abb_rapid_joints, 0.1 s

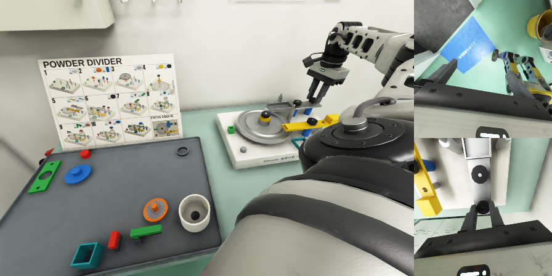R joints 56 102 -63 49 -81 90 67, 180 -755 122, 0 0 -100, 88 -48 0, 27. L joints 73 117 -54 128 -71 101 -165, 215 441 197, 0 0 -100, 0 -100 0, 110. Torso joints 442. Base. Head -47 42. Camera 97 -60 422, 51 -55 -67, -73 -68 0
T_ROB_R: MoveAbsJ [56.4,101.9,-63.2,48.5,-81.0,89.9,66.6], vmax, fine, tool0;
T_ROB_R: g_MoveTo 26.8;
T_ROB_L: MoveAbsJ [72.6,116.9,-53.6,127.7,-70.9,101.3,-164.8], vmax, fine, tool0;
T_ROB_L: g_MoveTo 110.0;
Set_torso [442.4];
Set_base [0.0,0.0,0.0];
Set_head [-47.1,41.9];

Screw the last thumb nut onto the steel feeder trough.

T_ROB_R: MoveAbsJ [54.6,101.8,-62.2,47.9,-80.2,89.5,89.4], vmax, fine, tool0;
T_ROB_R: g_MoveTo 15.3;
T_ROB_L: MoveAbsJ [72.6,116.8,-53.5,127.7,-70.9,101.4,-164.7], vmax, fine, tool0;
